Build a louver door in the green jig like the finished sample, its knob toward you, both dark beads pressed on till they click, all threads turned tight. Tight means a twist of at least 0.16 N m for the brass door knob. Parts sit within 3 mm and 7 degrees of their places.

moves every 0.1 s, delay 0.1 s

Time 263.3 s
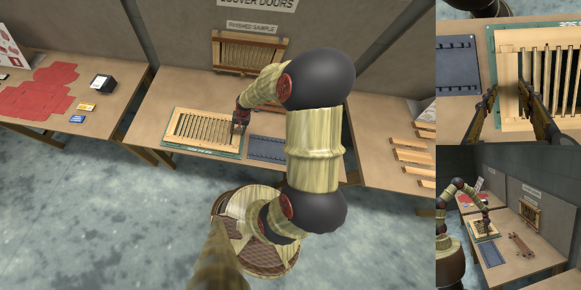C566 R527701361500600499402500518049e538547299 E511566

R501498499500500500510
R501498499501500500508
hold
R500498498500500500500
hold
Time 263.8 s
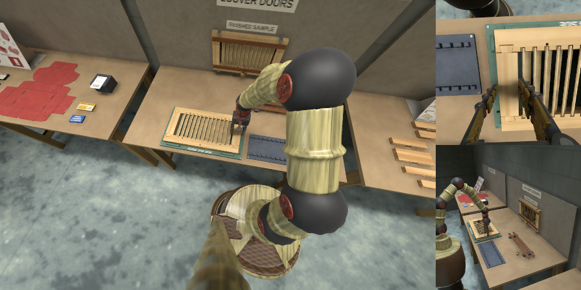C566 R527700361500600500402500518053e538547299 E511566

hold
hold
hold
R501495499
R501490499
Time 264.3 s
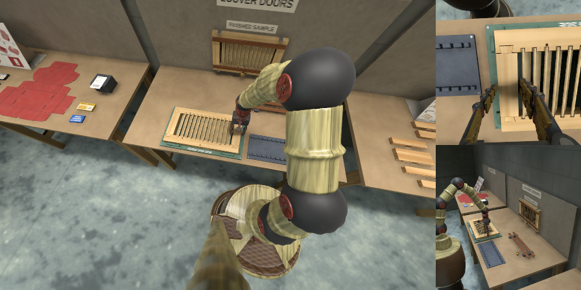C566 R527700361500600500402500518057e538547299 E511566

R503479500500501500500
R506471501500502500500
R515473507500508500500
R526482513500514500485
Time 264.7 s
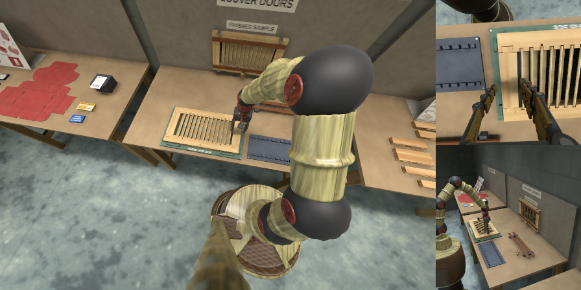C566 R529691362500600500402500521057e539543294 E511566

R532490518500517500500
R534495519500518500500
R534497518500519499500
R534497517500519499500
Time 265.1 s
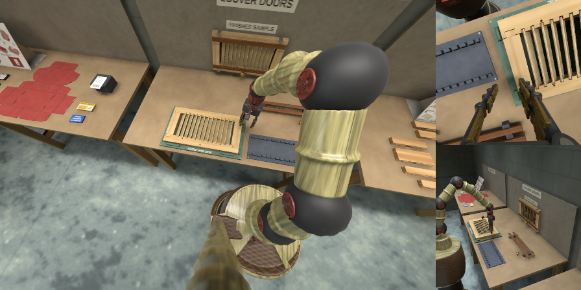C566 R542688370499600499411500546047e544543296 E511566

R533497517500518499500
R534498517500518499500
R534497518501518500500
R534497518501519500500
